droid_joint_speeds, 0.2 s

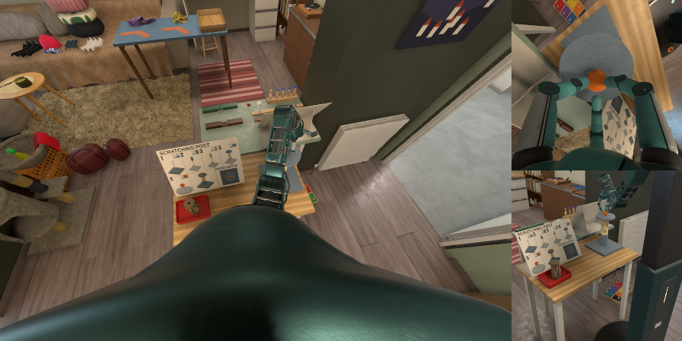R joints 15 37 78 -23 -83 -146, 590 -177 323, -1 1 -100, -61 79 1, 30, tips 0 -23 152, 20 11 152, -21 12 152. Torso joints 833. Base. Camera 95 -3 971, 50 -2 -87, -4 -100 0

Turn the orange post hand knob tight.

[0.11, -0.14, 0.10, 0.58, 0.33, -0.86, 0.80, 0.000, 0.000, 0.000, 0.000, 0.000, 0.000, 0.000, 0.000, 0.000, 0.000, 0.000, 0.000, 0.00]
